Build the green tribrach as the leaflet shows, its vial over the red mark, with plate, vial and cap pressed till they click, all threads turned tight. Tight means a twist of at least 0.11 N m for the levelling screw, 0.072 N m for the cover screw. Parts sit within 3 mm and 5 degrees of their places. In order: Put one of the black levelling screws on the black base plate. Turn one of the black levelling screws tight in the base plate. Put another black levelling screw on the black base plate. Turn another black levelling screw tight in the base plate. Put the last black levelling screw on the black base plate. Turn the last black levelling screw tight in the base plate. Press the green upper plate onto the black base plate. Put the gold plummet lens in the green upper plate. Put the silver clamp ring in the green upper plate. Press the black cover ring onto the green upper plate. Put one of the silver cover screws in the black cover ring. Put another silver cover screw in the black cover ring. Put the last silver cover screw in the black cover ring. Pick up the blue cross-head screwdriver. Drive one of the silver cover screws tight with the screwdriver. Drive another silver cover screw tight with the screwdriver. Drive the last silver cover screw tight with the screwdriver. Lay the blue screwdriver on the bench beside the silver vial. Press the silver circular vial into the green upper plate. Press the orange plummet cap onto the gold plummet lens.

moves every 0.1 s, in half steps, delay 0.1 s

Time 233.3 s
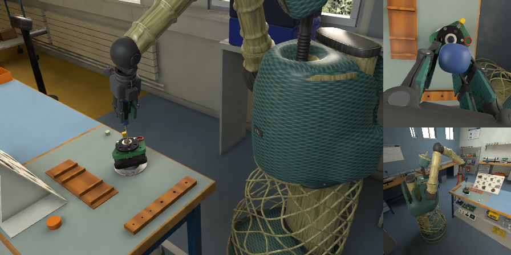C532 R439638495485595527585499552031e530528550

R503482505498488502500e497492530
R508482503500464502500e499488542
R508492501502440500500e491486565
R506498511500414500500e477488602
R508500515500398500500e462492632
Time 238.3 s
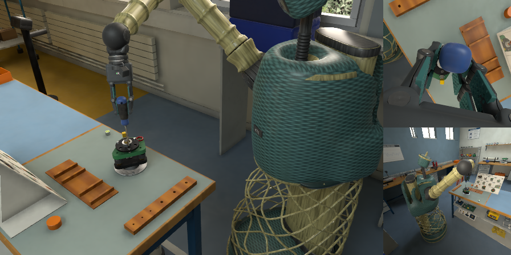C532 R438638502496595469400499508031e485554628

R513506496501600496500
R511506492501598496500
R512506490502594498500
R510506489502590498500e604424369
R508506487502590498500e597442364
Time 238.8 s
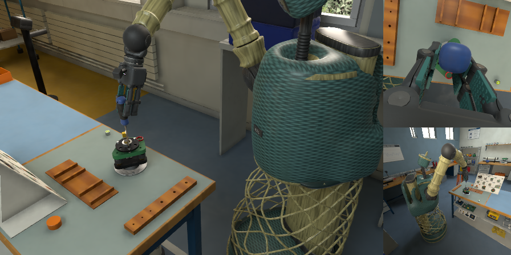C532 R440638501476595481438500579031e508533609

R506504489500590498500e592458359
R504504488500590498500
R502504488500592498500
R498504486502594498500e562502354
R496504485502602500500e550516352
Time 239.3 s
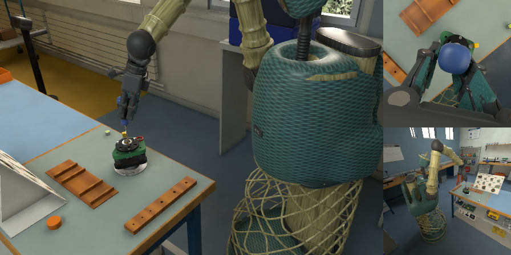C532 R441638497472595508528500596031e535523563

R492504489500608500500
R493504493500596502500e506528402
R493504493502572502500e471518465
R494496501500538500500e462506512
R497486504498508500500e474494536
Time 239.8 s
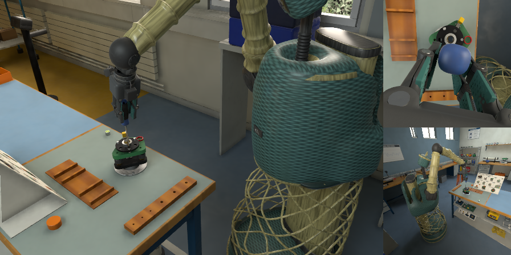C532 R439638495485595526586499551031e534528545

R506482503500478502500e478486559
R508486501502456502500e483484570
R507494507500428500500e484484589
R507498509500404498500e473486619
R510498514500394500500e455494639
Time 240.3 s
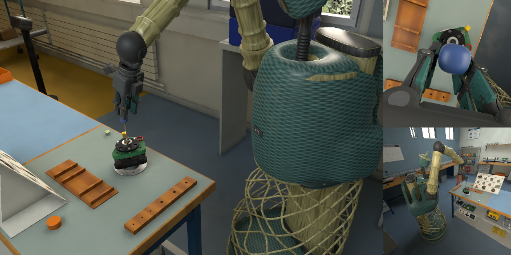C532 R440636496474595515547499588031e528524567

R505498517498396500500e442508649
R502500514498400500500e428524646
R500502512500404500500e416542642
R494502511500406498500
R492500513500404498500
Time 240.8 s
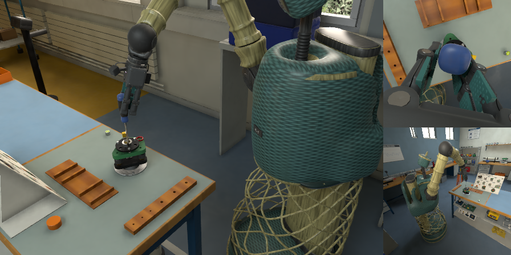C532 R441635500472595489463500593031e513529599

R492500511500404500500e400590619
R491502509500404500500
R489502506500406500500
R486500502500410498500
R488500500500418498500
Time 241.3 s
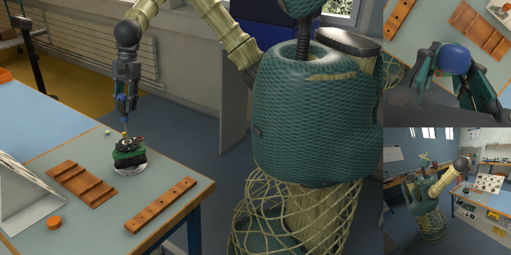C532 R438635502491595471404500528031e487553629

R492502499500422500500
R490500496500420500500
R488500496500412500500
R489502494500406500500
R489502490500402500500e444550457
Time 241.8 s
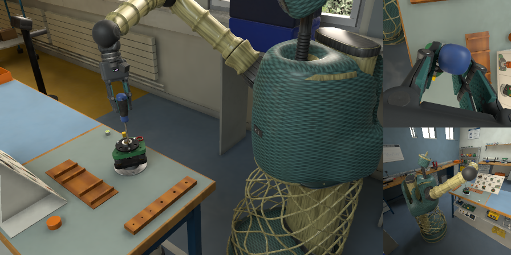C532 R435636502517595476419500442031e467573629

R492500489500398500500e446546443
R495500483502392500500e450538431
R497500481502390500500
R499500480502388500500
R503500482502390500500e471522426
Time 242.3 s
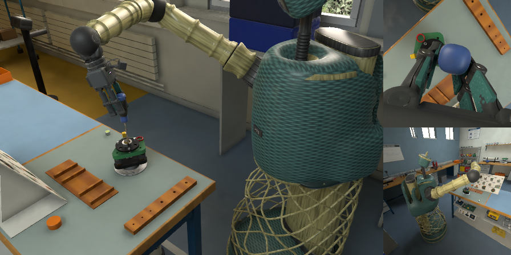C532 R433636499530595499498500400031e457582616

R505500485502410500500
R503500492500434500500
R505498495500464500500
R504500499500488500500
hold
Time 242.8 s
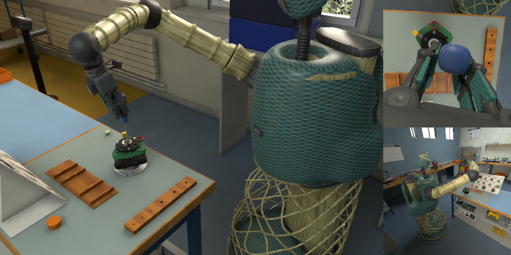C532 R434636496525595517557500418031e452586603

hold
R500506500
R500512500
R500514500
R500512500500504500500
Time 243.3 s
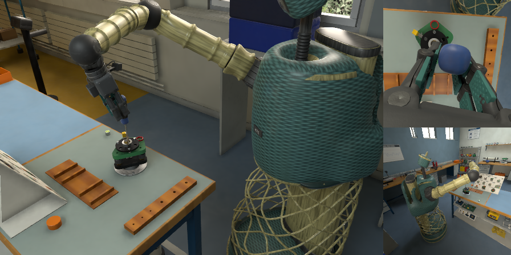C532 R434638496525595517558499418031e452586603

R500506500502524500500
R499506504502550500500e506498525
R498506510500580500500
R497506516498602500500e522486566
R504506515500610502500e529482574
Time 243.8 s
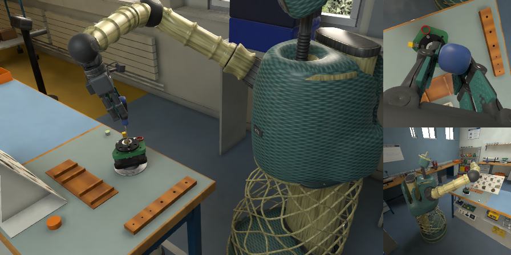C532 R433638498530595504514500401031e453585608

R504506513502610500500
R508506511502608500500
R511506510502606500500e547460558
R509506509502602498500
R507506505503598496500
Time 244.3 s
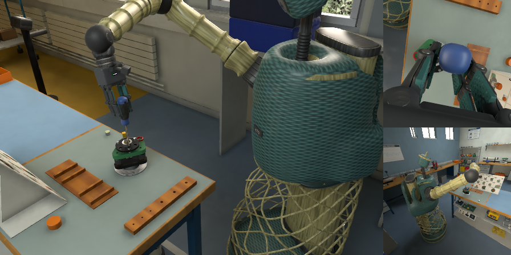C532 R435638501516595474417499444031e467575630

R512506504502596498500e558438517
R516506503502596500500e564430502
R514506500502596498500
R513506496503596496500
R513506494503596496500e583402436
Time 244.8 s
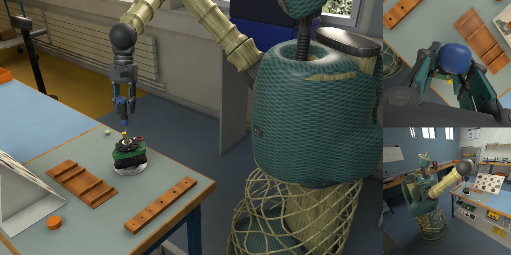C532 R438638502489595471405499532031e486554628

R511506492503596496500
R511506492501596496500
R512506490500596498500e596416380
R510506489500596498500
R504504488501596496500
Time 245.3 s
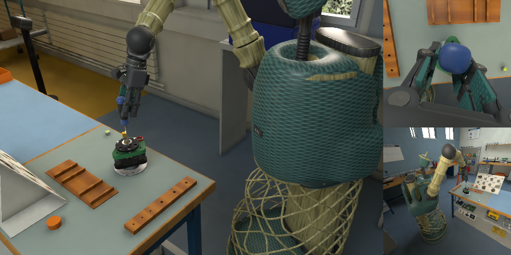C532 R441638500470595489467500594031e512529599

R502504486501598496500
R500504486500602498500e569480351
R498504486500608500500e556494353
R494504487500612500500e544508355
R491504491500602500500e530518377
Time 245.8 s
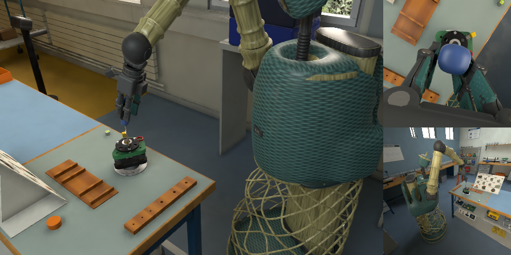C532 R440638496477596518561500579031e529525560

R495504495500578502500e514520415
R496498499500546502500e495510469
R500488502500512502500e486500512
R502482502500484500500e490492537
R506484503500460500500e494488550
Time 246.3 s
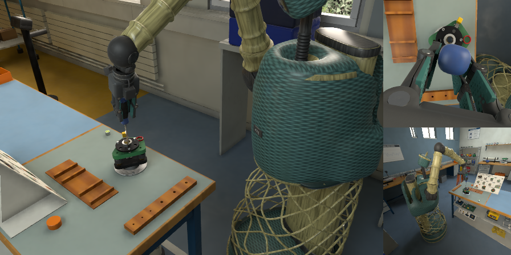C532 R439636496483595525583500556030e529527554

R507492505500434500500e488486575
R509498509500408500500e474488609
R508500513500396500500e458498633
R506500513500396500500e442510643
R502500512500398500500e430526645
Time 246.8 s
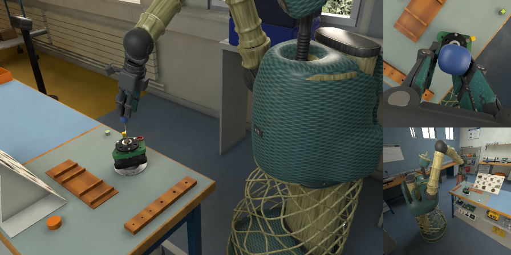C532 R441635498471595507522500597030e524525576

R500502512500400500500e418542645
R496500512500404498500e409560639
R494500511500404498500e404578630
R490502511500402498500e402592618
R490502511498404500500e405598600
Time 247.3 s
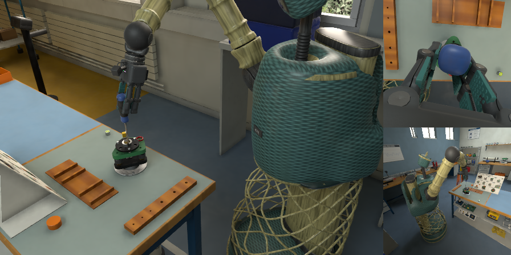C532 R440636501480596479427500568030e495543620

R489500508498406500500e411598577
R489500504500410500500e426584547
R490502500500416500500e440568523
R490502498500422500500e446560509
R490500498500422500500e444560497
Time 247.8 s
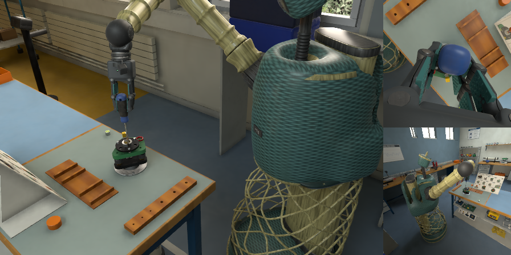C532 R437636502503595470400500491030e476565633

R488500496500414500500e442560484
R489500494500404500500e442558468
R492500489502400500500e445550455
R492500485502398500500e448542443
R492502485500396500500e454534434
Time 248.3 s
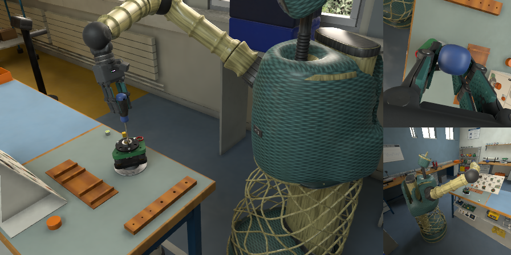C532 R434635501523595481438500422030e464577627

R496502485500394500500e461528429
R499500484502392500500e465524426
R501500482502390500500e472520425
R505500483502404500500e479514440
R506500489502428500500e493500456
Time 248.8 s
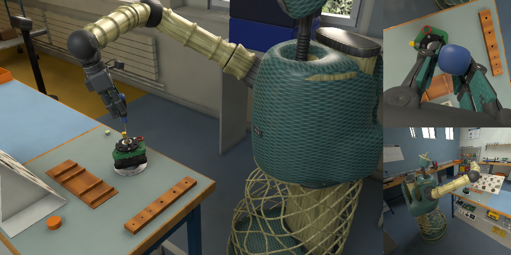C532 R433636497528595512541500409030e452586606

R507498497500458502500e504486476
hold
R500500498500498500500
hold
hold
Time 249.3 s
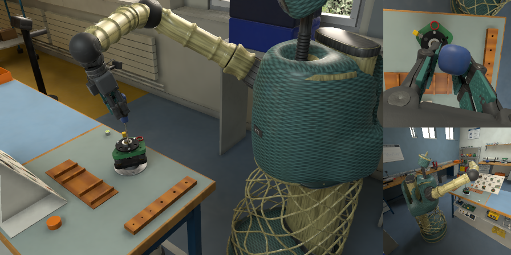C532 R434636496525595517558500418030e453585603

R502502500
R502510500
R500514498
R498512498
R502506500500516502500
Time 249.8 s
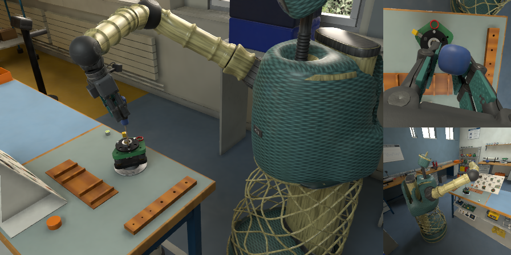C532 R434638496525595517557500418030e452585602

R501506504500540502500
R498506510498570500500
R498506514498596500500e517490559
R500506514500610500500e525486569
R504506515500612500500e533476570
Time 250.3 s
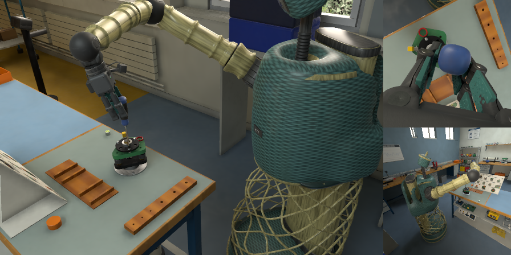C532 R434638499529596496489500401031e457582615

R506506511502612500500e542468568
R507506509502608498500
R509506509500604498500
R509506506502602498500
R512506504502598498500e560438518
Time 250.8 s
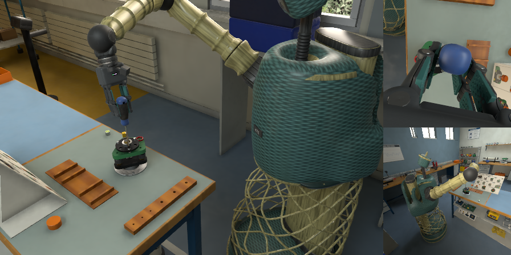C532 R435638501513595472410499457031e470570630

R514506502502598498500e564430502
R514506500502598498500e572416481
R514506498502596498500e580406456
R513506496503596496500e588400431
R513506492503596496500e594400406
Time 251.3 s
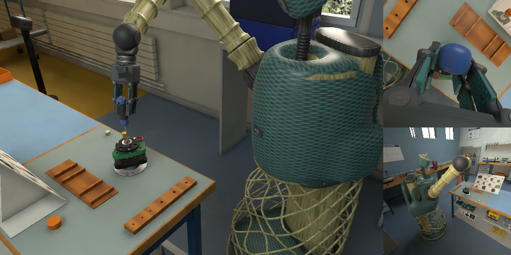C532 R438638502487595471408499538031e487552628

R513506492503596496500e597406386
R510506489503594496500e598418372
R508504487503594496500e595434361
R506504489501594496500
R504504486501596496500
